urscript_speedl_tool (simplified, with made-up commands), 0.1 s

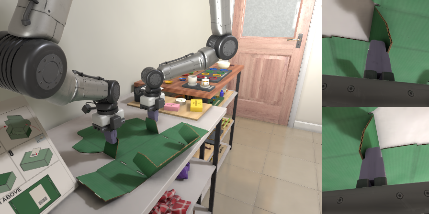R -37 387 837, 0 100 0, 65 0 76, 0. L -178 387 671, 0 100 0, 65 0 76, 0. Base. Camera 457, 0 37 93, 100 1 0

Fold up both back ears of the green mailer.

right: speedl(in_tool([-0.007, -0.079, 0.117, 0.00, 0.00, 0.00]), a=5)
right: rq_move(255)
left: speedl(in_tool([0.003, 0.080, 0.118, 0.00, 0.00, 0.00]), a=5)
left: rq_move(255)
set_base([0.000, 0.000, 0.00])
